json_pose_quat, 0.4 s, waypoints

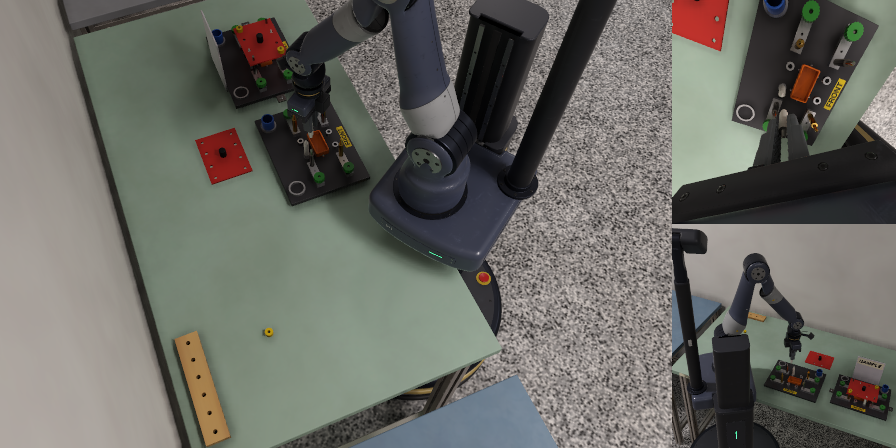R 68 -318 978, 1 -1 -100, -100 -7 -1, 11. Base. Camera 800 259 2134, -41 -28 -87, -56 83 -1
{"arm": {"position": [0.068, -0.318, 0.978], "rotation": [0.001, 0.731, -0.683, 0.005], "gripper": 0.011}, "base": [0.000, 0.000, 0.000]}

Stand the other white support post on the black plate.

{"arm": {"position": [-0.012, -0.325, 0.962], "rotation": [0.005, 0.694, -0.720, 0.002], "gripper": 0.007}, "base": [0.000, 0.000, 0.001]}
